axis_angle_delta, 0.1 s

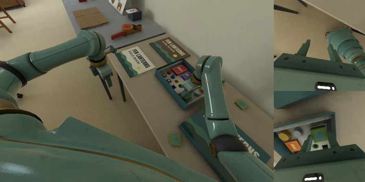R 508 -119 59, 0 1 -100, -76 64 0, 49. L 383 293 130, 0 0 -100, -50 -87 0, 60. Base. Camera 129 26 564, 49 20 -85, 37 -93 0

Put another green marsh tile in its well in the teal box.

right position: -0.1 0.1 -1.1; rotation: -0.38 0.92 0.02 0.5; gripper: 3.9
left position: 0.0 0.0 0.0
base: 0.0 0.0 0.0
